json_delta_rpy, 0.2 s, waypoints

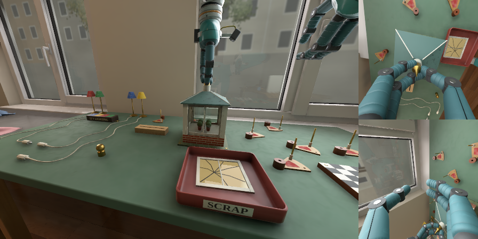R 581 -260 277, 82 -4 -57, -57 9 -82, 32, tips 0 -25 145, 12 24 146, -12 24 147. L 605 -24 197, 0 -1 -100, -100 -2 0, 0, tips 0 12 144, 12 -11 146, -12 7 141. Base. Head 7 17. Camera 187 11 196, 95 11 -30, 12 -99 0

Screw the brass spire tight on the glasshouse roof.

{"right": {"position": {"x": 0.7, "y": 0.8, "z": -0.8}, "grip": 0.26, "thumb": {"thumb_x": 0.0, "thumb_y": 0.1, "thumb_z": 0.0}, "index": {"index_x": 0.0, "index_y": 0.0, "index_z": -0.1}, "middle": {"middle_x": 0.0, "middle_y": 0.1, "middle_z": -0.1}}, "left": {"position": {"x": 1.2, "y": 0.7, "z": 0.0}, "rotation": {"roll": 0.5, "pitch": 0.1, "yaw": -4.0}, "thumb": {"thumb_x": 0.0, "thumb_y": -28.0, "thumb_z": -17.7}, "index": {"index_x": 0.0, "index_y": 27.0, "index_z": -14.0}, "middle": {"middle_x": 0.0, "middle_y": 10.0, "middle_z": -7.0}}, "base": {"forward": -0.2, "left": 0.0, "turn_left": 0.0}, "head": {"pan": 0.1, "tilt": 0.0}}
